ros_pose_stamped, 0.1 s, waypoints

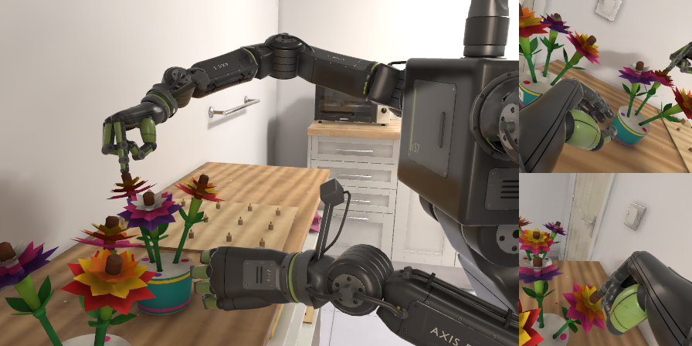R 609 -53 229, 3 51 -86, 75 56 35, 0, tips 21 44 80, 17 51 125, 6 43 75, -10 40 66, -22 39 60. L 448 141 130, 30 -87 -40, -95 -25 -16, 11, tips 15 -34 124, 21 -60 125, 4 -60 125, -12 -60 122, -28 -62 109. Base. Camera 442 786 419, -7 -97 -23, -100 7 1
right_pose: {position: {x: 0.6094, y: -0.0533, z: 0.2289}, orientation: {x: -0.401, y: -0.878, z: -0.245, w: 0.095}}
right_gripper: {position: 0.0000}
right_thumb: {thumb_x: 0.0212, thumb_y: 0.0445, thumb_z: 0.0800}
right_index: {index_x: 0.0167, index_y: 0.0508, index_z: 0.1254}
right_middle: {middle_x: 0.0060, middle_y: 0.0434, middle_z: 0.0745}
right_ring: {ring_x: -0.0102, ring_y: 0.0401, ring_z: 0.0658}
right_little: {little_x: -0.0221, little_y: 0.0386, little_z: 0.0597}
left_pose: {position: {x: 0.4475, y: 0.1408, z: 0.1302}, orientation: {x: 0.634, y: -0.545, z: 0.473, w: 0.278}}
left_gripper: {position: 0.0111}
left_thumb: {thumb_x: 0.0147, thumb_y: -0.0336, thumb_z: 0.1243}
left_index: {index_x: 0.0210, index_y: -0.0595, index_z: 0.1254}
left_middle: {middle_x: 0.0041, middle_y: -0.0598, middle_z: 0.1249}
left_ring: {ring_x: -0.0125, ring_y: -0.0601, ring_z: 0.1218}
left_little: {little_x: -0.0278, little_y: -0.0621, little_z: 0.1093}
base: {forward: 0.0000, left: 0.0000, turn_left: 0.000}

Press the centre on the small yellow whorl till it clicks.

right_pose: {position: {x: 0.6049, y: -0.0518, z: 0.2166}, orientation: {x: -0.403, y: -0.878, z: -0.236, w: 0.102}}
right_thumb: {thumb_x: 0.0216, thumb_y: 0.0447, thumb_z: 0.0803}
right_index: {index_x: 0.0177, index_y: 0.0464, index_z: 0.1243}
right_middle: {middle_x: 0.0061, middle_y: 0.0438, middle_z: 0.0749}
right_ring: {ring_x: -0.0102, ring_y: 0.0401, ring_z: 0.0657}
right_little: {little_x: -0.0218, little_y: 0.0387, little_z: 0.0600}
left_pose: {position: {x: 0.4476, y: 0.1415, z: 0.1301}, orientation: {x: 0.634, y: -0.545, z: 0.473, w: 0.278}}
left_gripper: {position: 0.0109}
left_thumb: {thumb_x: 0.0147, thumb_y: -0.0337, thumb_z: 0.1243}
left_index: {index_x: 0.0210, index_y: -0.0585, index_z: 0.1249}
left_middle: {middle_x: 0.0041, middle_y: -0.0599, middle_z: 0.1249}
base: {forward: 0.0001, left: 0.0004, turn_left: 0.001}
